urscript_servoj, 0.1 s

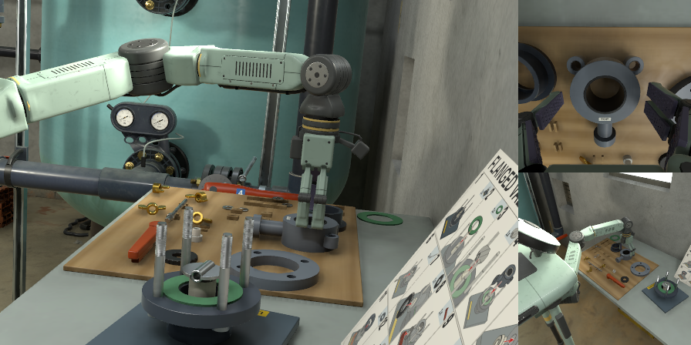R joints -49 107 93 74 73 92 -25, 820 116 61, 0 0 -100, 0 -100 0, 108. Torso joints 583. Base. Camera 836 -1078 376, -9 97 -20, 99 11 8
servoj([-0.8490, 1.8634, 1.6217, 1.2840, 1.2756, 1.6101, -0.4316])
rq_move(25)
set_torso([0.583])
set_base([0.000, 0.000, 0.0000])

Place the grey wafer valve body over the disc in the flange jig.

servoj([-0.8553, 1.8375, 1.6401, 1.3075, 1.2949, 1.5790, -0.4423])
